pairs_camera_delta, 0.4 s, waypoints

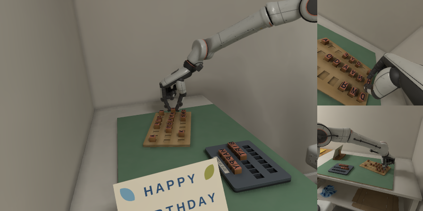R 64 9 1066, 5 94 35, -99 -1 15, 5, tips 22 45 176, 23 82 178, 9 62 101, -14 57 89, -30 57 80. Base. Camera 431, -9 -94 -34

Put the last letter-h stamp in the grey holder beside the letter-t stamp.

position x=+17 y=-9 z=-67 rotation rx=+0.0 ry=+0.0 rz=+0.0 grip=-5 thumb thumb_x=+2 thumb_y=+18 thumb_z=-5 index index_x=+3 index_y=-17 index_z=-6 middle middle_x=+0 middle_y=+0 middle_z=-6 ring ring_x=+0 ring_y=+1 ring_z=-5 little little_x=+1 little_y=+1 little_z=-4 | base forward=+0 left=+0 turn_left=+0.0
